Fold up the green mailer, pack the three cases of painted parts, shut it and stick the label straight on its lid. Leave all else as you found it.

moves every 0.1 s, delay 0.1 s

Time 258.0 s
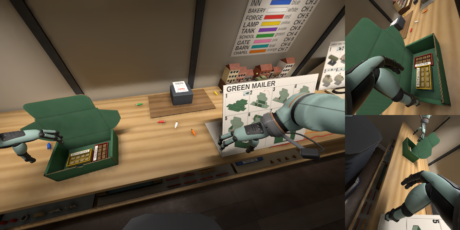C547 R556595300500600500401500516070t513498605i518581605m503581605e636540254 L401598298500600500445500417069t512502605i517420606m503420605e374574211 E500539

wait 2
B498506505
B495517513
B491530523
B487541531
B484550538
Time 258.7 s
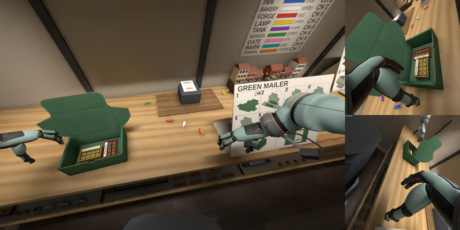C548 R555595299499600500401499516070t513498605i518581605m503581605e636540253 L400597298500600500445499417069t512502605i517420606m503420605e373574213 E500539

B482555543
B481558545
B481558545
B483554542
B485547537
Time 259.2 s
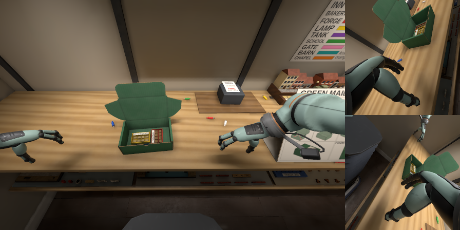C547 R556595300500600500401500516070t513498605i518581605m503581605e641540253 L401598298500600500445500417069t512502605i517420606m503420605e378574214 E500539

B488538529
B492527521
B496514511
hold
hold
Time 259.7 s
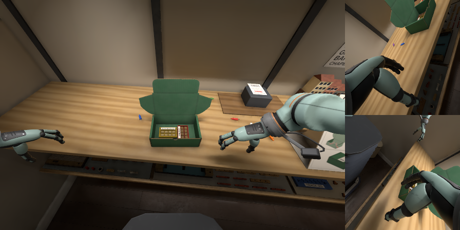C547 R557595300500600500401500516070t513498605i518581605m503581605e638540254 L402598299500600500445500417069t512502605i517420606m503420605e375573212 E500539

hold
hold
hold
hold
hold
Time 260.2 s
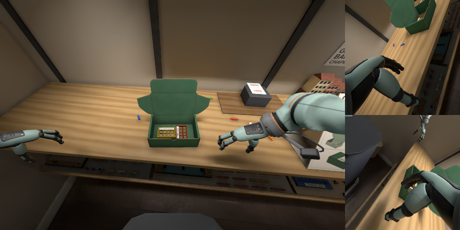C547 R556595300500600500401500516070t513498605i518581605m503581605e637540254 L401598298500600500445500417069t512502605i517420606m503420605e374574211 E500539

hold
L515496507502507499500t500497500i500502500m500503500
L527494514504515497500i500501500m500501500
L531493516505518496500t501491501i500505501m500503500
L531493517505518496500t500499500i501500500m500501500
